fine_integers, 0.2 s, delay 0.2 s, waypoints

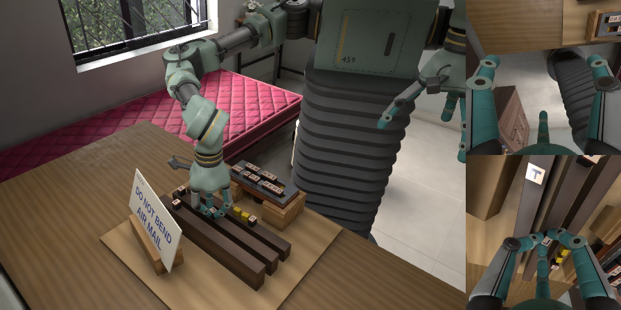R 547 -300 94, 0 0 -100, -83 56 0, 11, tips 0 -8 147, 15 7 149, -15 6 148. L 462 110 344, 0 0 -100, 0 -100 0, 142, tips 0 82 147, 71 -41 147, -71 -41 147. Base. Camera 1075 -83 659, -78 -24 -58, -30 95 0
54744,-29984,9407,14793,-27673,44,1111,0,-809,14684,1513,716,14893,-1460,613,14833,46240,11010,34426,-31411,-35,37,14210,0,8202,14656,7110,-4105,14652,-7109,-4104,14653,0,0,0

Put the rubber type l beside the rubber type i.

50720,-26020,13313,21315,-22331,759,0,0,-784,14674,676,588,14613,-633,434,14534,46239,11023,34433,-31421,-31,16,14210,0,8202,14656,7110,-4105,14652,-7109,-4104,14653,-2,14,1
